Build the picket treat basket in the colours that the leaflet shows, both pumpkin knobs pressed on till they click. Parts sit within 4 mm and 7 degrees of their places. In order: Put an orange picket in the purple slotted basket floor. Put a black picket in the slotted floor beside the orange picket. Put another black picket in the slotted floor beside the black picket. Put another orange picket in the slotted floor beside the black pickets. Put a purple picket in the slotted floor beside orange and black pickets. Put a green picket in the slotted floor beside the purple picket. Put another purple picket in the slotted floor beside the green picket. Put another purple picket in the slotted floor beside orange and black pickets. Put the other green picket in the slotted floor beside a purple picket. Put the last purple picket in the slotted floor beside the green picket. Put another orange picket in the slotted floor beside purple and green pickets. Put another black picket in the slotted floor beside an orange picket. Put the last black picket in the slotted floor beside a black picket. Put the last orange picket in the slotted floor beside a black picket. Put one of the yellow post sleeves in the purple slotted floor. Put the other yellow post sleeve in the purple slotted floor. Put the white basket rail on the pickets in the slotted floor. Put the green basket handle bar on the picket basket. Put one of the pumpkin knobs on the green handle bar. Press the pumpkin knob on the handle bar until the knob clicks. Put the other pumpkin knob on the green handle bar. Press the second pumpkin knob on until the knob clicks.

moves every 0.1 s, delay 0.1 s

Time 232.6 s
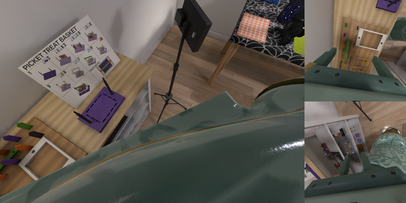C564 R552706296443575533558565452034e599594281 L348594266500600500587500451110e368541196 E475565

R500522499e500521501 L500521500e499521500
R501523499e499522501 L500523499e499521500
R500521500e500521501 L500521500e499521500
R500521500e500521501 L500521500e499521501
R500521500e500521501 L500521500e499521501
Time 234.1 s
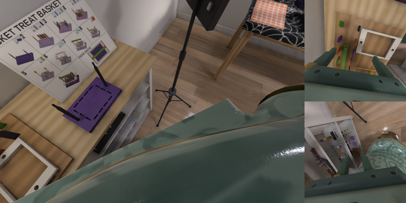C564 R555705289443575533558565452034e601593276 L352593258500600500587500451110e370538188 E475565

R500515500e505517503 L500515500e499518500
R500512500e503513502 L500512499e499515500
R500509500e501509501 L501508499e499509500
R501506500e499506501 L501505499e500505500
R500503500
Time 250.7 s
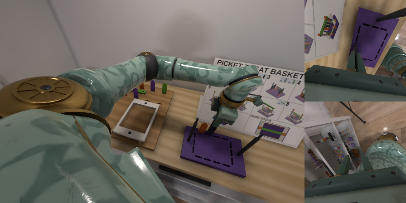C546 R562709183522575562463565434034e559598134 L563611323499600500469500405004e494560346 E554547

L500500500
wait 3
L499503499500500499500
L498507499501500498500
L499508500
L499508500
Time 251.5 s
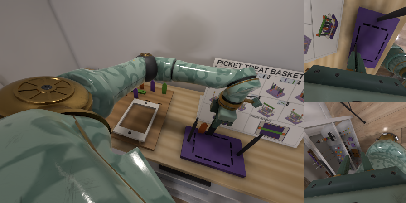C546 R562709183522575562463565434034e559598134 L563613323501600501469501405004e493562346 E554547

L499509499501500500500
L499511499
L500507499501500499500
hold
hold
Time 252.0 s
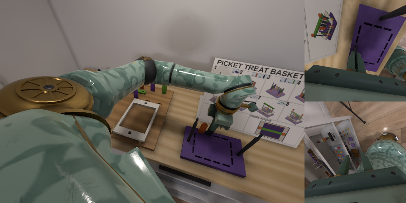C546 R562709183522575562463565434034e559598134 L563617323502600502469503405004e493564345 E554547

hold
L500500500500500500510
L500500500500500500509
hold
hold
L499495499
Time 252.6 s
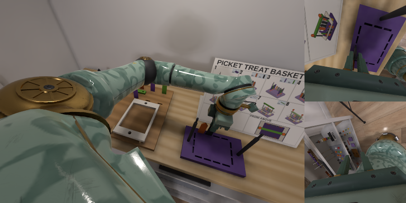C546 R562709183522575562463565434034e559598134 L563617323502600502469503405013e493564345 E554547

L499487497
L496476499500500500507
L493465503
L482467511
L467479520
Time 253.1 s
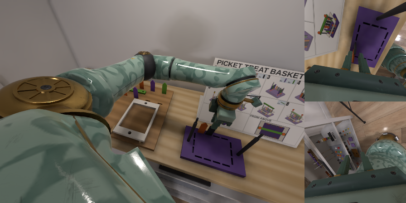C546 R562709183522575562463565434034e559598134 L560606323502600503469503405020e490556349 E554547

L455490526
L451494529499500501500
L452496529
L452497528
L452498528
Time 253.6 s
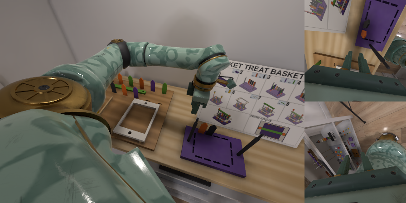C546 R562709183522575562463565434034e559598134 L537602337502600502469502405020e464552354 E554547

L452498529
L452498529499501501500
L452499529
L452500529
L452501529
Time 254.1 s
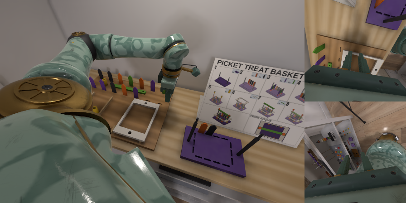C546 R562709183522575562463565434034e559598134 L512601353501600501468501405020e437545351 E554547

L452501529
L452501529
L452501529
L452501528499500501500
L452501529
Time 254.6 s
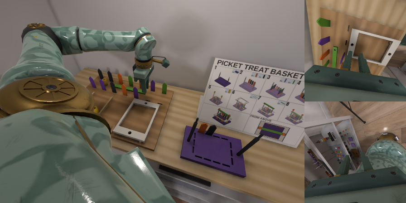C546 R562709183522575562463565434034e559598134 L487602368501600501468501405020e418537341 E554547

L453501529
L453501529
L452501528
L452501528
L453501528
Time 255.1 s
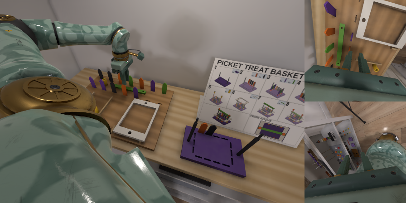C546 R562709183522575562463565434034e559598134 L462602383501600500468500405020e410531334 E554547

L459504525
L468509520
L479512513500500501500e501506502
L489512507
L496510503500500500500
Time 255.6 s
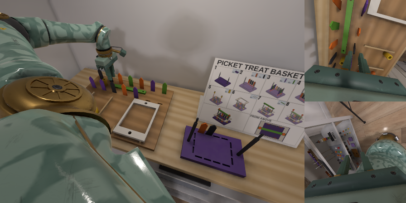C546 R562709183522575562463565434034e559598134 L445607393500600500468500405020e410531334 E554547

L499507500
L500503499
hold
L500500500
hold
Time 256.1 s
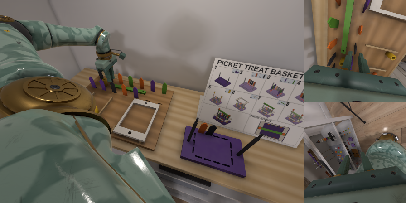C546 R562709183522575562463565434034e559598134 L444609394500600500468500405020e410532334 E554547

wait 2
L499509499
L499518499
L499521500
L499519500
L500511500
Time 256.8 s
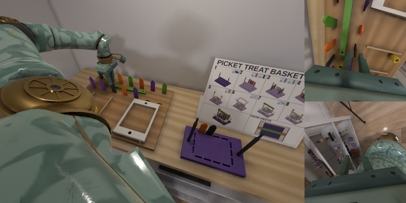C546 R562709183522575562463565434034e559598134 L444616394500600500468500405020e411534336 E554547

L500504500
hold
hold
L500499500500500500480
hold
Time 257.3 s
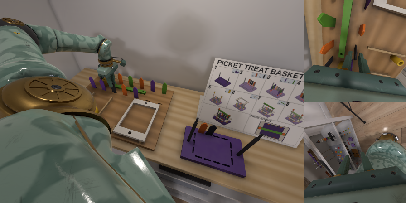C546 R562709183522575562463565434034e559598134 L444618394500600500468500405009e412534336 E554547

hold
hold
L500498500
L500489500
L500478500
L500465500
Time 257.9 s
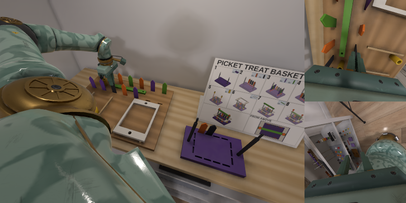C546 R562709183522575562463565434034e559598134 L444615394500600500468500405004e411533336 E554547

L501457499
L506452496
L515452492e496494495
L529464484e499500499
L541479477
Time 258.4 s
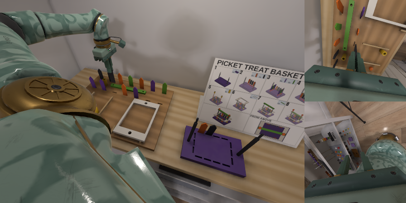C546 R562709183522575562463565434034e559598134 L450591390500600500468500405004e408529332 E554547

L547491473
L548497471
L549499471500500500500
L549500472
L549500472
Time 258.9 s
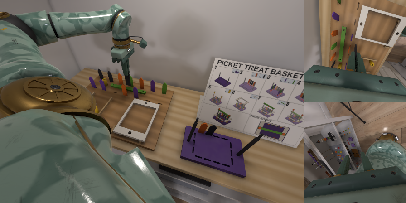C546 R562709183522575562463565434034e559598134 L475589376500600500468500405004e414532338 E554547

L549499472
L549499472
L549499472
L549499472
L548499472
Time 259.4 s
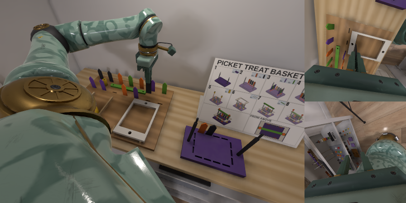C546 R562709183522575562463565434034e559598134 L501589361500600500468500405004e430542348 E554547

L549499472e546515516
L549499472
L549499472501500499500
L548499471
L548499471
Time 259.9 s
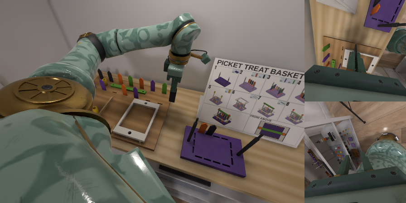C546 R562709183522575562463565434034e559598134 L527588346500600501468501405004e456549355 E554547

L549499472
L549500472e553500496
L548500472e552497493
L548499472e551493490
L548500472
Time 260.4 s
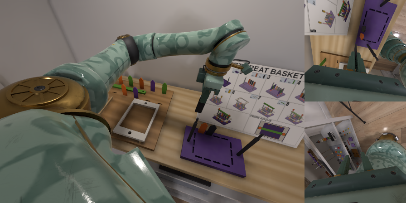C546 R562709183522575562463565434034e559597134 L552588331500600500469500405004e485548352 E554547

L548502473
L545508474499499500500
L531525482
L515541491500500499500e509519491
L503545499
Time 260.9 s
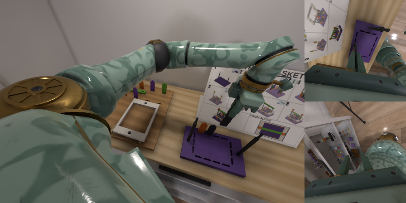C546 R562709183522575562463565434034e558597134 L571597321499600500469500405004e503552344 E554547

L499538501
L499527500
L500517500
L499510500
L499506500
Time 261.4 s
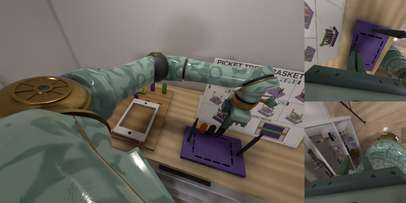C546 R562709183522575562463565434034e559598134 L571610321500600500469500405004e502559342 E554547

hold
hold
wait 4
L499504500500500499500
L499508500
L499508500501500499500
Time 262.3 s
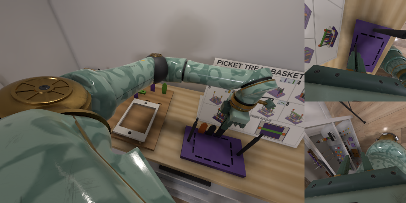C546 R562709183522575562463565434034e559598134 L571612321501600500469500405004e501560342 E554547

L499507500
L499509499501500499500
L499511499501500499500
L499508499
hold
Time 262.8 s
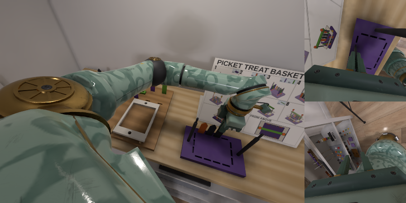C546 R562709183522575562463565434034e559598134 L571617321502600502469502405004e500563342 E554547

hold
L500500500500500500510
L500500500500500500509
L500500500
hold
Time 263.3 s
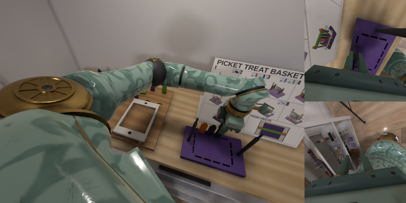C546 R562709183522575562463565434034e559598134 L571617321502600502469503405013e500563342 E554547

L499495499
L499486498
L496475500500500500507
L492464505
L482467516
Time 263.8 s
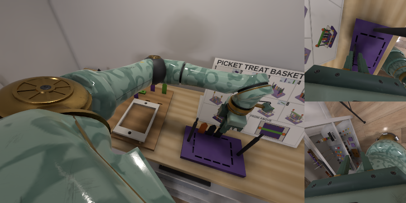C546 R562709183522575562463565434034e559598134 L569610320502600502469503405020e499557344 E554547

L470480528
L460492537499500501500
L457496539
L457496539
L458496539500500501500
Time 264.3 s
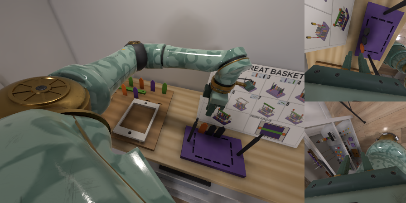C546 R562709183522575562463565434034e559598134 L552602336502600501469502405020e478552353 E554547

L458497539
L458498540500500501500
L458498539
L458498539
L458499540499500501500
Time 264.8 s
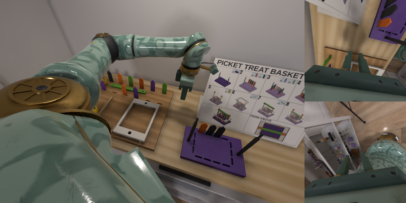C546 R562709183522575562463565434034e559598134 L530601357501600501469502405020e455547355 E554547

L458500540
L459501541
L459501541
L459502541
L459502540500501501500
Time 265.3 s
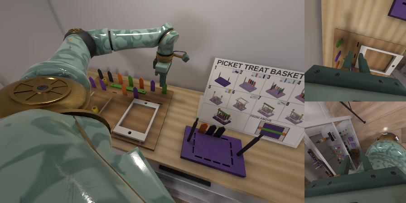C546 R562709183522575562463565434034e559598134 L508601379501600500469500405020e439544352 E554547

L460502540
L460502540
L464504536
L471509529500500500500
L480512520
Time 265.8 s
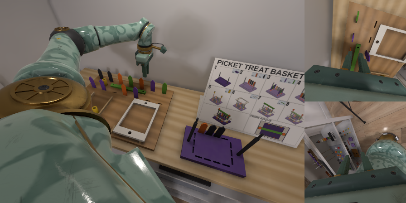C546 R562709183522575562463565434034e559598134 L488603399500600500468500405020e435543350 E554547

L490512511
L496510504
L499507501
L500504500
hold
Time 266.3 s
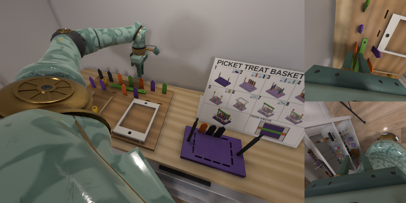C546 R562709183522575562463565434034e559598134 L484609403500600500468500405020e435544350 E554547

hold
hold
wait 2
L500509499
L500518498
L500522498
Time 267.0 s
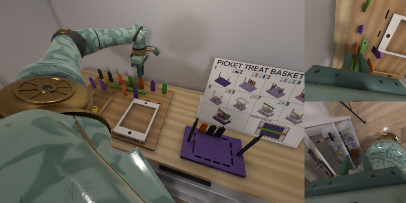C546 R562709183522575562463565434034e559598134 L484611403500600500468500405020e436545350 E554547

L500519499
L500512499
L499504499
hold
hold
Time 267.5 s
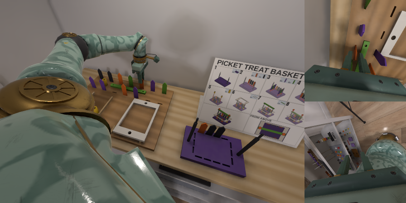C546 R562709183522575562463565434034e559598134 L484618402500600500468500405020e436547350 E554547

L500499500500500500480
hold
L500500500
hold
L500498500
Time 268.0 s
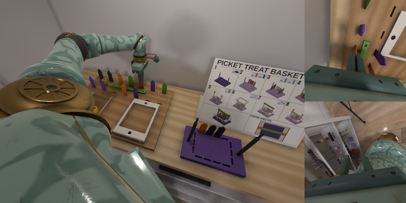C546 R562709183522575562463565434034e559598134 L484618402500600500468500405004e436547350 E554547

L500489500
L500477500
L500464499
L501455499
L506450494
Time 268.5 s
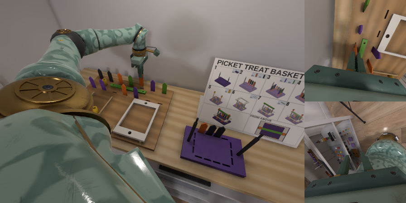C546 R562709183522575562463565434034e559598134 L484604402500600500468500405004e434543350 E554547

L514452487
L526465476
L536481467
L541493462
L542497461
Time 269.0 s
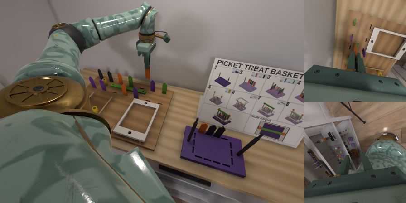C546 R562709183522575562463565434034e559598134 L498589389500600500468500405004e437541351 E554547

L542499461
L542499461
L542499461500500500500
L542499461
L543499461
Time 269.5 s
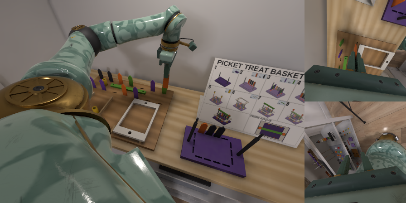C546 R562709183522575562463565434034e559598134 L520588369499600500468500405004e451543354 E554547

L543499461
L543499462
L542499462500499499500
L543499462
L543499462
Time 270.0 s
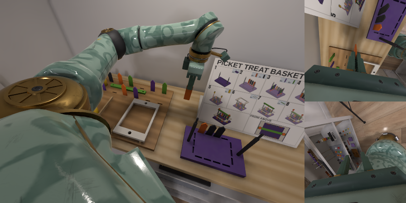C546 R562709183522575562463565434034e559598134 L543588349500600500469500405004e472546355 E554547

L543499463
L543499463500500500500
L543500463
L544500463
L544501463
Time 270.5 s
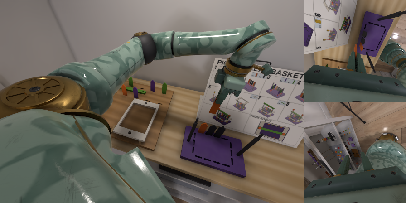C546 R562709183522575562463565434034e559598134 L566588329499600500469500405004e498546347 E554547

L541505465
L528523475
L515540487
L505545496
L500539500
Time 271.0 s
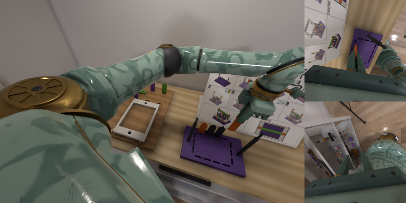C546 R562709183522575562463565434034e559598134 L579599318499600500469500405004e510550339 E554547

L499528500
L499518500
L499510500
L499506501
hold
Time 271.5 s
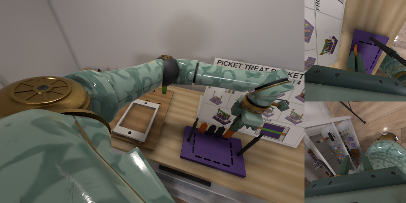C546 R562709183522575562463565434034e559598134 L579611318500600500469500405004e509559337 E554547

hold
L500500500
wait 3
L499503499
L499507499500500499500
L499508499
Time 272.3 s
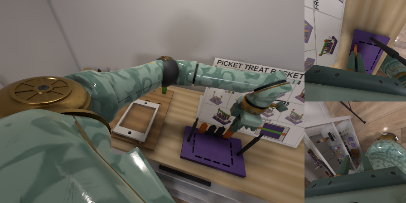C546 R562709183522575562463565434034e559598134 L579613318500600500469500405004e509560337 E554547

L500508499501500499500
L500509499e500501500
L500510499502500499500e500501500
L499507500e499501500
hold
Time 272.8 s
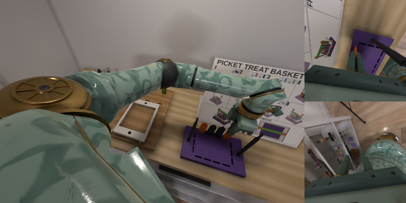C546 R562709183522575562463565434034e559598134 L579617318502600502469503405004e508561337 E554547

hold
hold
L500501500500500500510
L500501500500500500509
hold
hold
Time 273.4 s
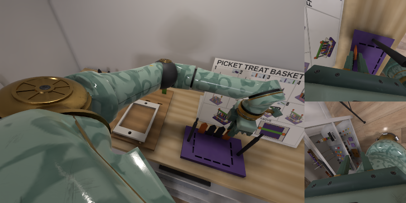C546 R562709183522575562463565434034e559598134 L579618318502600502469503405013e508561337 E554547

L499497499
L499490498
L498481498500500500507
L493469502
L486464508
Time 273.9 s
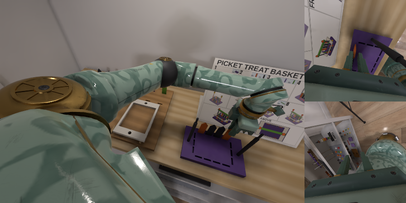C546 R562709183522575562463565434034e559598134 L578613317502600502469503405020e508557339 E554547

L472473518
L458487526499500501500
L451495531
L450496532
L450497532
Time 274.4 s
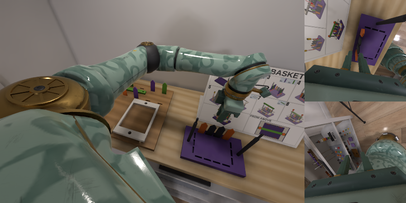C546 R562709183522575562463565434034e559598134 L563603327502600502469502405020e493552348 E554547

L450497532e447498513
L450498532
L450498532499500501500
L450498532
L450499531
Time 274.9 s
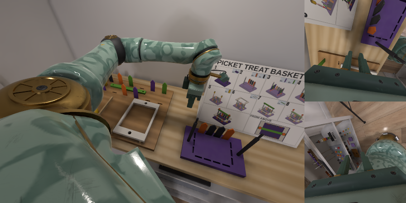C546 R562709183522575562463565434034e559598134 L534601346502600501469502405020e459549355 E554547

L451500531500501501500
L451500531
L451501531499500501500
L451501531
L451501532
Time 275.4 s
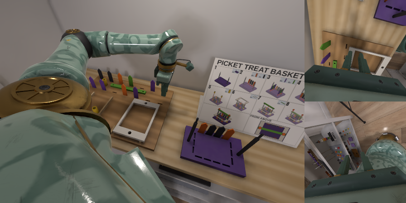C546 R562709183522575562463565434034e559598134 L509601362501600500468500405020e435543350 E554547

L452502531
L452502531
L453503530
L460507526500501501500
L470511519
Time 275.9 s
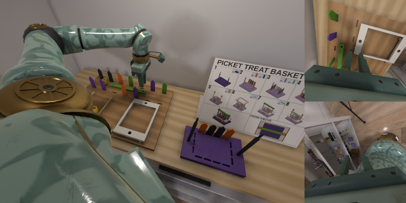C546 R562709183522575562463565434034e559598134 L484603378501600500468500405020e420538343 E554547

L482513511
L491512505
L497509502
L500505500
hold
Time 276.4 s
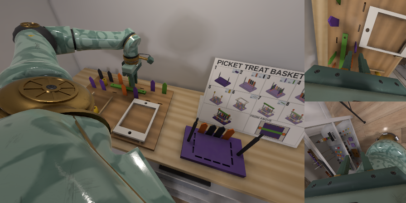C546 R562709183522575562463565434034e559598134 L477609383500600500468500405020e419538342 E554547

hold
L500500500
hold
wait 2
L500508500
L500517499
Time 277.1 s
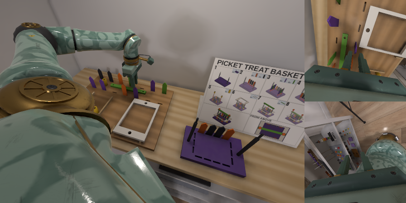C546 R562709183522575562463565434034e559598134 L477610383500600500468500405020e419538342 E554547

L500521499
L499519500500499500500
L499512500
hold
hold
